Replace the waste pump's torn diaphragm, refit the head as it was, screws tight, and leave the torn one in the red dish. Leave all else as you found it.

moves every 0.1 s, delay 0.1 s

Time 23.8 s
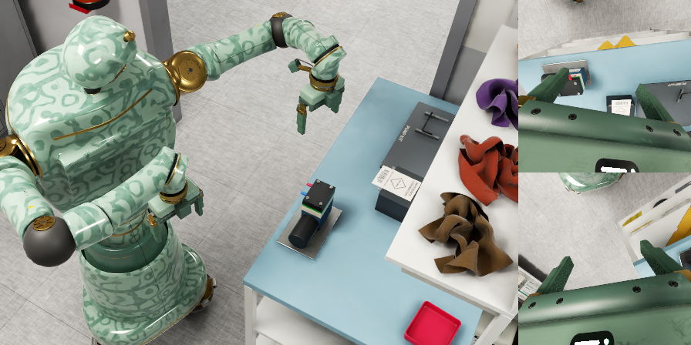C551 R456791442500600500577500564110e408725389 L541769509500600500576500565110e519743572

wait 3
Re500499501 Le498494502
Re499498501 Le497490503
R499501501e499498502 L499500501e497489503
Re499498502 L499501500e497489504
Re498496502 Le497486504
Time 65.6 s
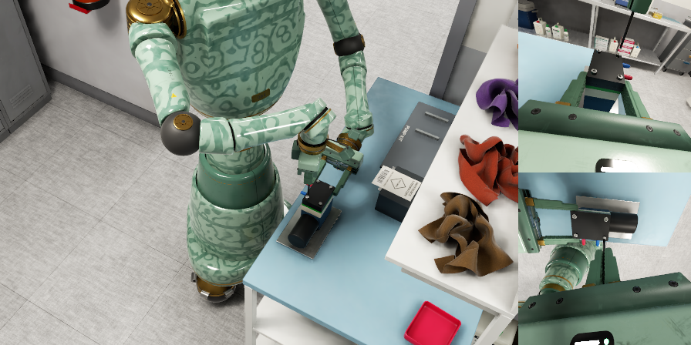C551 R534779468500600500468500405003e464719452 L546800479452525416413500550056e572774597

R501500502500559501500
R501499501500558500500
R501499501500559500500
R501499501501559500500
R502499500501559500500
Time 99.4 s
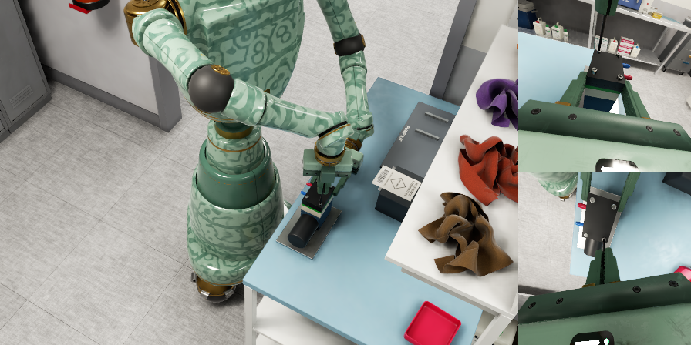C551 R543782462500600499600500504003e480694458 L546800479451525416414500550056e572774597

R501500501500443500500
R501500501500443499500
R501500501500444499500
R501500501500445500500
R501499501500444500500
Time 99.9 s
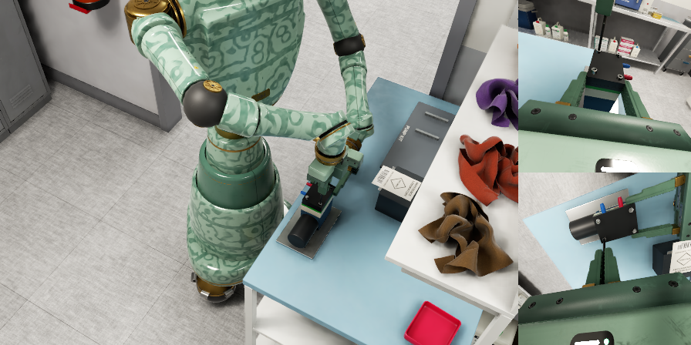C551 R544782463500600500548500588003e477702455 L546800479451525416414500550056e572774597

R500499501500444499500
R500500501500444499500e495510498
R500500501500445499500
R499499501499444500500
R499499501499444499500
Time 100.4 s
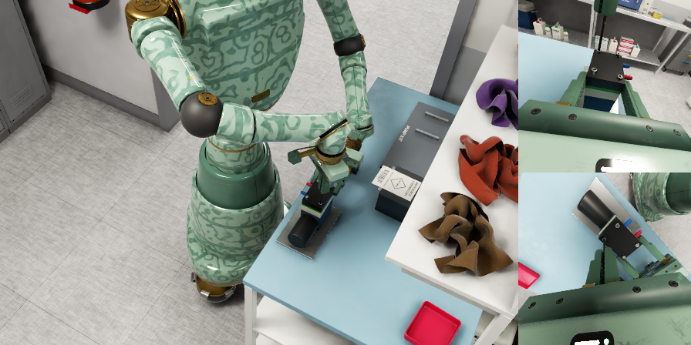C551 R543782463500600500449500586003e475709455 L546800479451525416414500550056e572774597

R499499500500444499500
R499500500500444499500
R499500500499444499500
R499500499499444499500
R499499499499445499500
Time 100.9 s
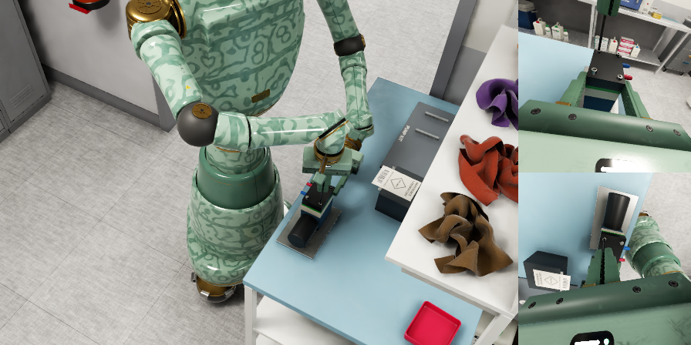C551 R543782464500600501400500498003e472715454 L546800479451525416414500550056e572774597

R499499498499445499500
R499500498499444499500e499508501
R500500498499444499500
R500500498499444499500
R500499498499444499500
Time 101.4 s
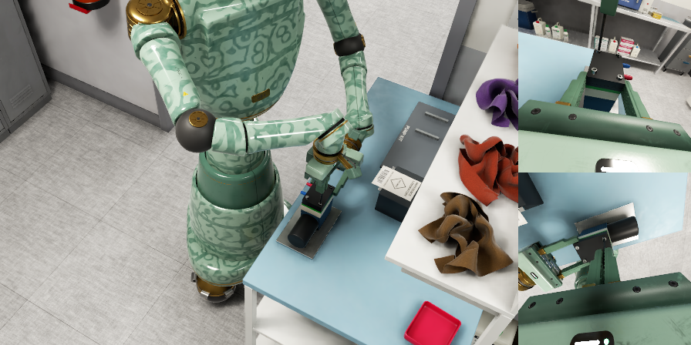C551 R542782464500600501450500413003e471720455 L546800479451525416414500550056e572774597

R500499498499448499500
R500495498499467499500
R500491499499492499500
R501491501500523500500
R500494503501546500500
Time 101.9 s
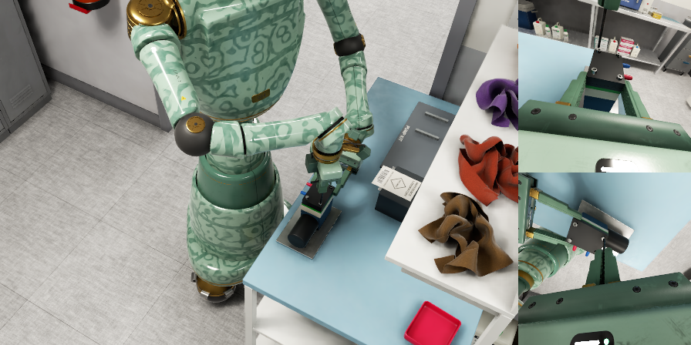C551 R542780463500600499517499401003e470723455 L546800479451525416414500550056e572774597

R500497503501557500500
R500499502500558501500
R501499501500559501500
R501499501500560500500
R501499501500559500500e503484499
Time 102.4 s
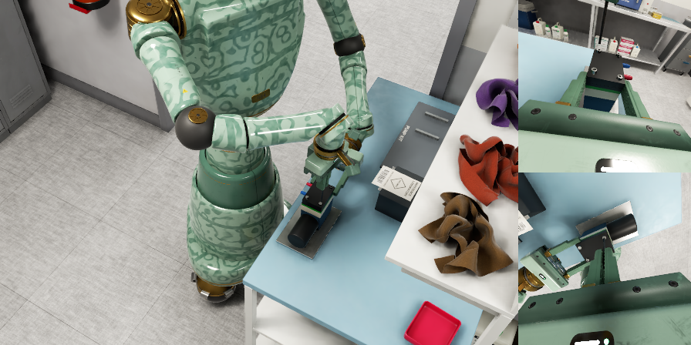C551 R542779463500600500427500432003e472716454 L546800479451525416414500550056e572774597

R501499501500559500500
R502499501501559500500
R501499500501558500500
R501498499500560500500
R501499499500560501500
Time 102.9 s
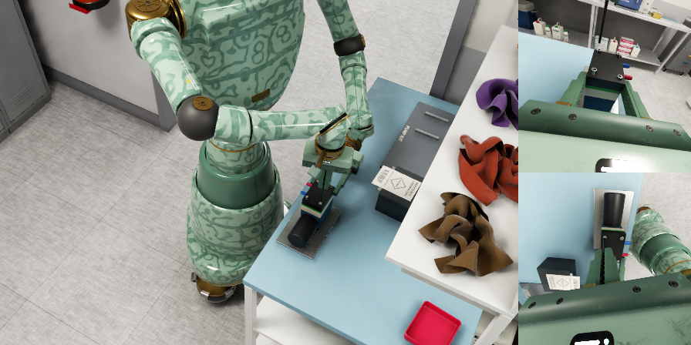C551 R543778464500600500406500534003e473709454 L546800479451525416414500550056e572774597

R501499500500559501500
R501499499500559500500
R500499499500559500500e504483502
R499499499501560500500
R499499499500559500500
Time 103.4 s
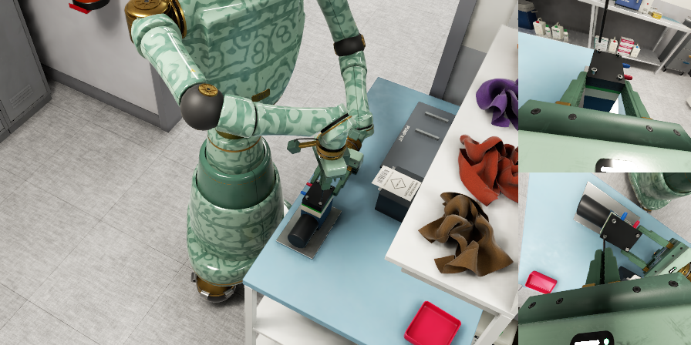C551 R544778463500600500490500599003e476701455 L546800479451525416414500550056e572774597

R499499499500559501500
R499499499500558501500
R499500499500559500500e507482506
R498500500500559500500
R498499500500559500500
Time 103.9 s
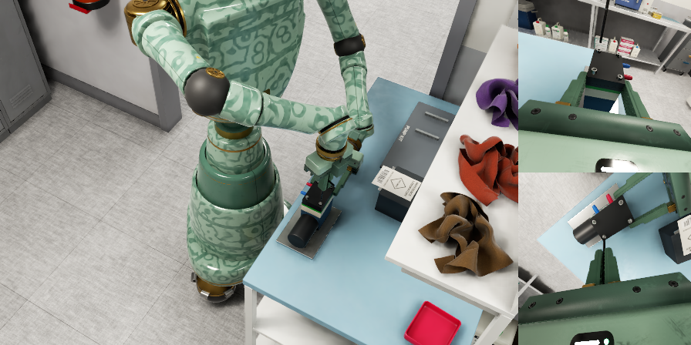C551 R543778462500600500584500554003e479693457 L546800479451525416414500550056e572774597

R498499500500559500500e503492503
R499499500500554500500
R499500501500534500500
R499499501500513500500
hold
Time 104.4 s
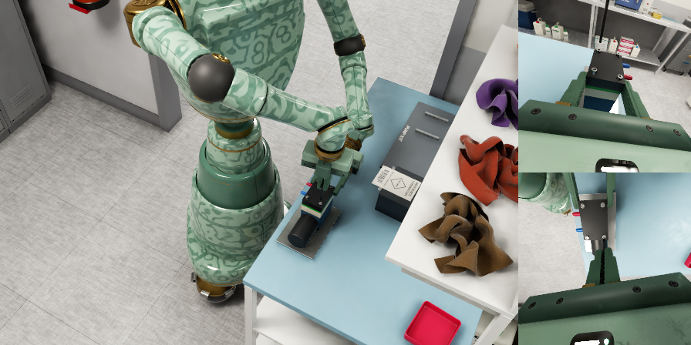C551 R543778462500600500593500462003e480687459 L546800479451525416414500550056e572774597

R500500500500500500500
R500501500500501500500
R499505500500507500500
R499509500500513500500
R500510500500510500500
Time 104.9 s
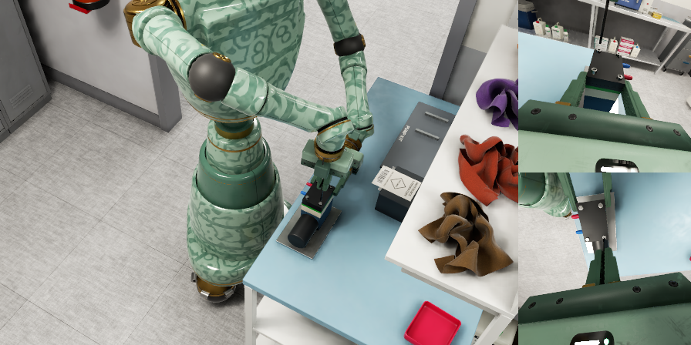C551 R543779462500600500590500456003e481687459 L546800479451525416414500550056e572774597

R500508500500500500500
R500504500499477500500
R501501500500456500500
R501500500500446500500
R501500500500443499500
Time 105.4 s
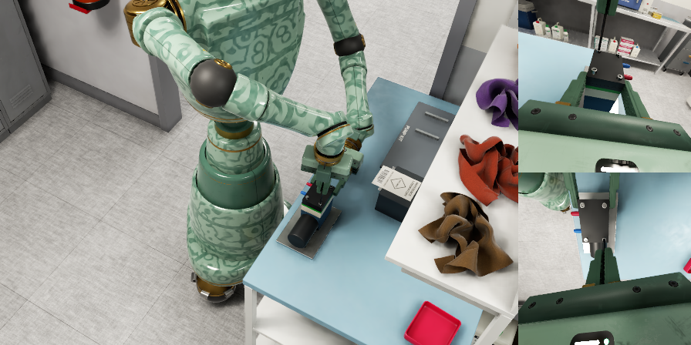C551 R543782462500600500598500479003e481691459 L546800479451525416414500550056e572774597

R501500500500444499500
R501500500500444500500
R501500501500444500500
R501500501500444500500
R500500501500444500500e497511498
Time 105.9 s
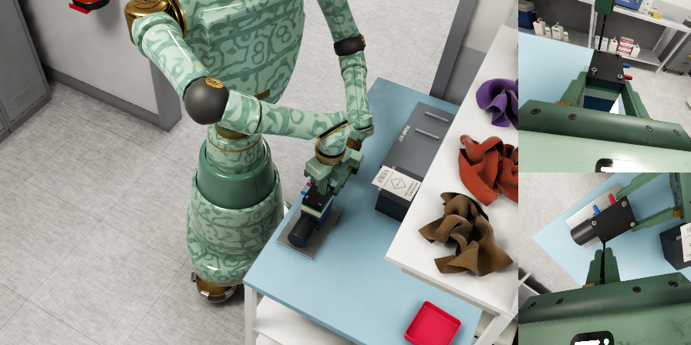C551 R543782462500600500567500574003e477700456 L546800479451525416414500550056e572774597

R500500501500444499500
R500500501500444499500
R500499501500444500500
R500499501499445500500
R499500501499444499500
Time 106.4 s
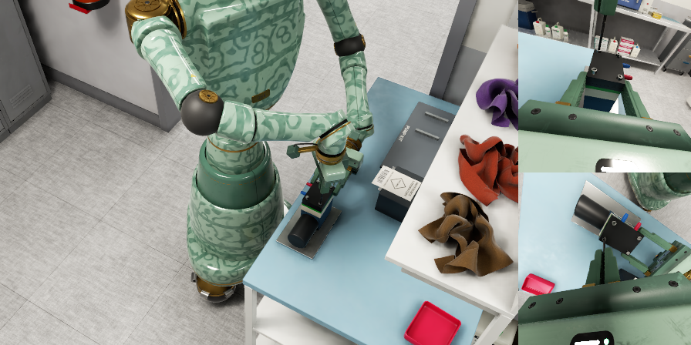C551 R544782463500600501468499595003e475707455 L546800479451525416414500550056e572774597

R499500500500443499500
R499500500500444499500e495508499
R499499500499444499500
R499499500498444499500
R499500499499444499500
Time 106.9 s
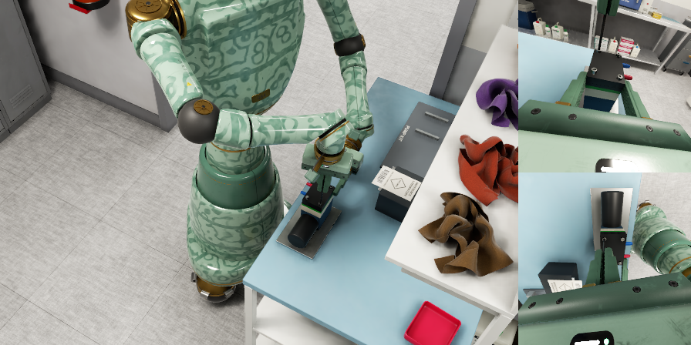C551 R543782464500600501402500520003e473713454 L546800479451525416414500550056e572774597

R499500499499444499500
R499499498499444499500
R499499498499444499500
R500499498499445499500
R500500498499444499500
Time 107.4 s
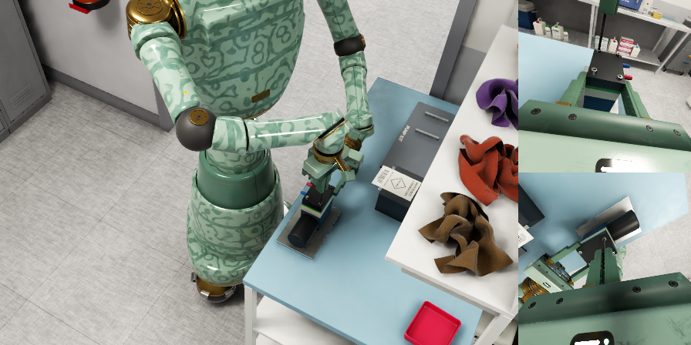C551 R542782464500600501434500425003e471719455 L546800479451525416414500550056e572774597

R500500498499444499500
R500499498499448499500
R500494498499468499500
R500490499499492499500
R501491501500523500500
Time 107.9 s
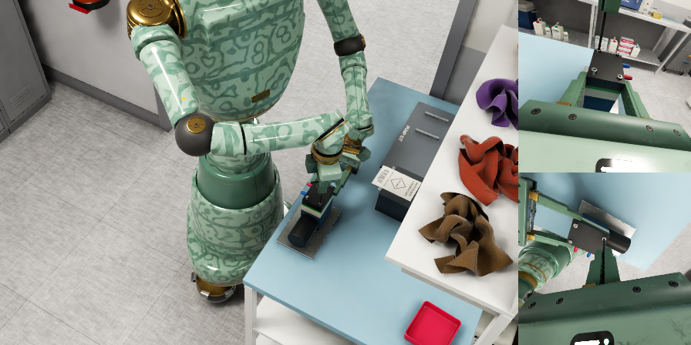C551 R542781463500600500518500402003e470723455 L546800479451525416414500550056e572774597

R500494503501547501500
R500497503500557500500
R500499502500559500500
R501499501500559500500
R501499501501559500500e504484499
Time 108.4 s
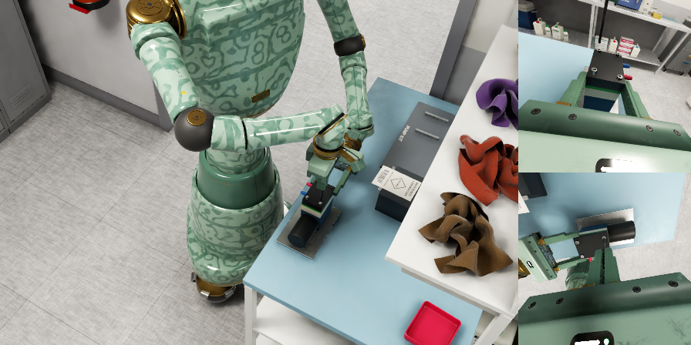C551 R542779463500600500444500417003e471718454 L546800479451525416414500550056e572774597

R501499502501559500500
R501499501500559501500
R501499500500559501500
R502499500500559500500
R501498500500559500500
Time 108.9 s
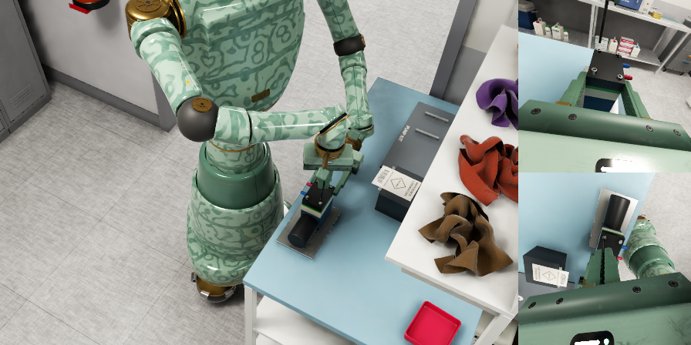C551 R543778463500600500401500514003e473710454 L546800479451525416414500550056e572774597

R501498499500560500500
R501499499500559500500
R500500499501560500500e506484502
R500499499501559500500
R500499499500559501500
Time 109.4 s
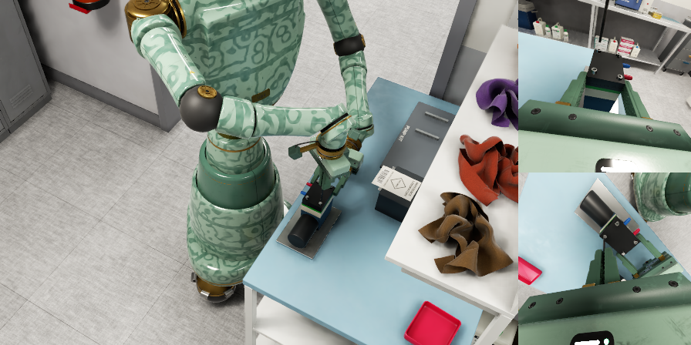C551 R544778463500600500468500595003e475702455 L546800479451525416414500550056e572774597

R500499499500558501500
R499499499500559500500
R498499499500559500500
R498499500500560500500
R499500500500559500500e508482507
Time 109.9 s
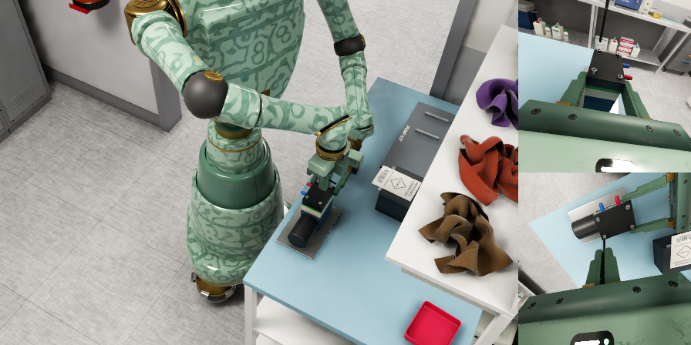C551 R543778462500600500570500571003e478695456 L546800479451525416414500550056e572774597

R498500500500559501500
R498499500500559500500e504490504
R498499500500555500500
R499500500500535500500
hold
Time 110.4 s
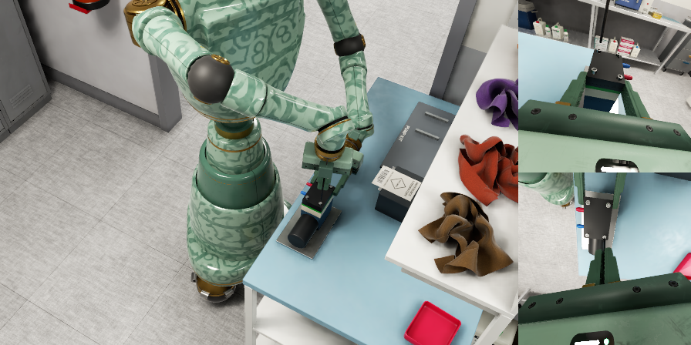C551 R543778462500600500596500471003e480687459 L546800479451525416414500550056e572774597

R499500501500502500500
R499499500
hold
hold
hold
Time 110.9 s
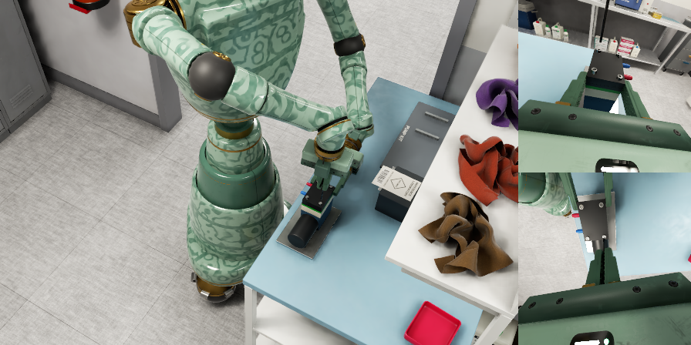C551 R543777462500600500592500460003e481686460 L546800479451525416414500550056e572774597

R500505501500508500500
R499510501500515500500
R499510500500512500500
R500508500500500500500
R501505500500477500500
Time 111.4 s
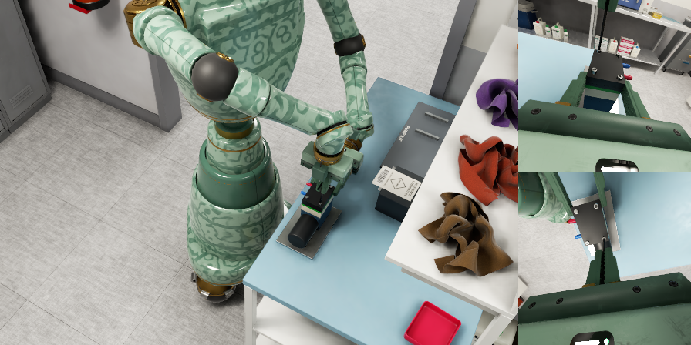C551 R543781462500600500585500448003e482687460 L546800479451525416414500550056e572774597

R501502500500456500500
R501501500500446499500
R501500500500443499500
R501500500500443499500
R501500501500443500500
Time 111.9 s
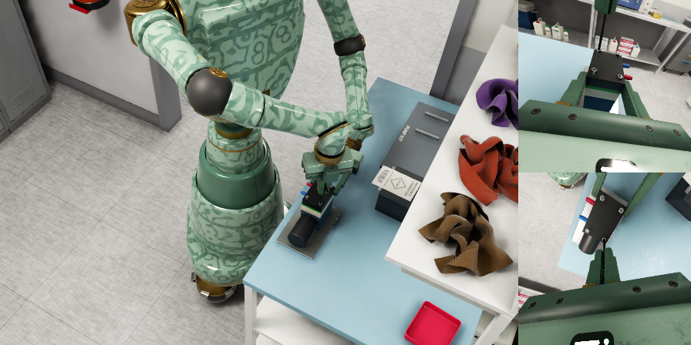C551 R543782462500600500595500530003e479694457 L546800479451525416414500550056e572774597

R501500501500444500500
R501500501500444500500e497512498
R500500501500444499500
R500500501500443499500
R500500501500444500500
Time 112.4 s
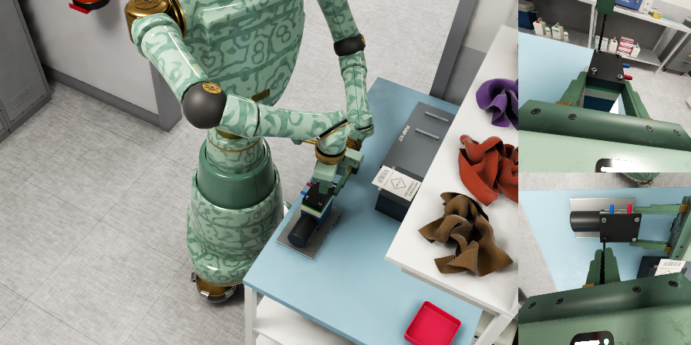C551 R544782463500600500521500598003e476702455 L546800479451525416414500550056e572774597

R500500501500445500500
R500499501499444500500
R499499501499444499500
R499499500500444499500
R499500500500444499500
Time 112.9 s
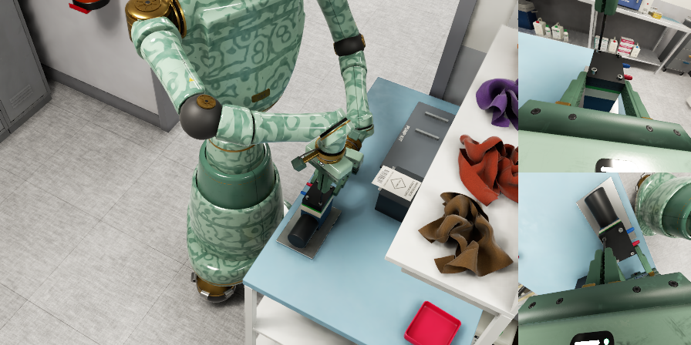C551 R543782464500600500426500567003e474709455 L546800479451525416414500550056e572774597

R499500500499443499500e496508499
R499500500499444499500
R499499499499444500500
R499499499499444499500
R499500498499443499500
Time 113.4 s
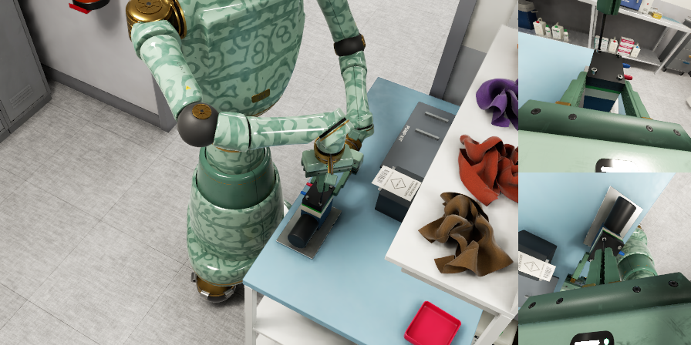C551 R543782464499600501405500470003e473715455 L546800479451525416413500550056e572774597

R499500498499443499500
R500499498499444499500
R500499498499444499500
R500499498499444499500
R500499498499448499500
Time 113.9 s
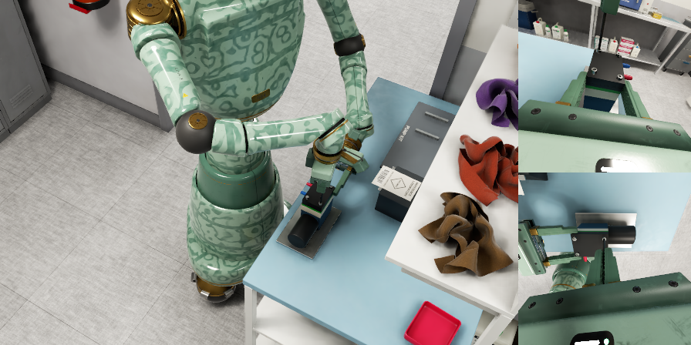C551 R542782463499600500480500402003e471721455 L546800479451525416413500550056e572774597

R500495498499467499500
R500491499500492499500
R500491501500523500500
R500494503500547500500
R501497503500557500500
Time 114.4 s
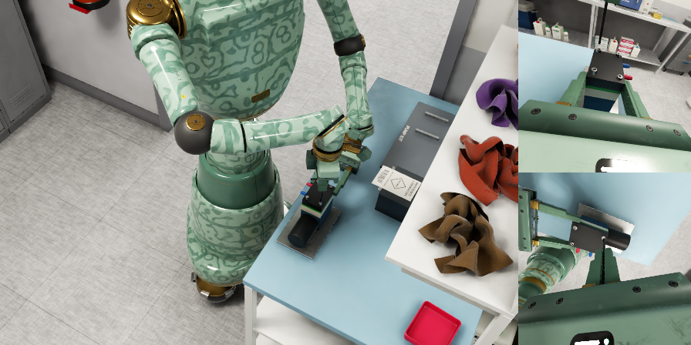C551 R542779463500600500494500400003e470721455 L546800479451525416413500550056e572774597

R500499502501558500500
R501499501501559500500e503484498
R501499501500559500500
R501499501500559501500
R501499501501558501500
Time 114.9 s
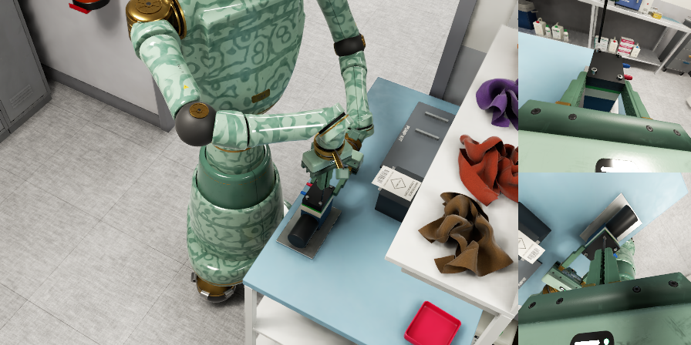C551 R543778464500600500408500460003e472714454 L546800479451525416413500550056e572774597

R501499500500559500500
R501498500500559500500
R501499500500559500500
R501499500500559500500
R501499499500559501500
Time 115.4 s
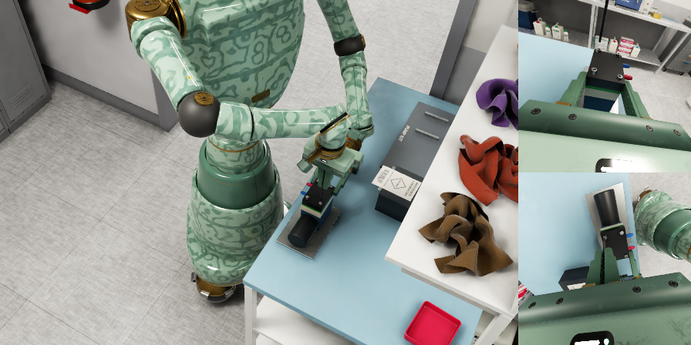C551 R543778463500600499423500563003e474707454 L546800479451525416413500550056e572774597

R500499499501559501500e506482503
R500499499500559500500
R500499499500559500500
R500499499500559500500
R499499498500559500500
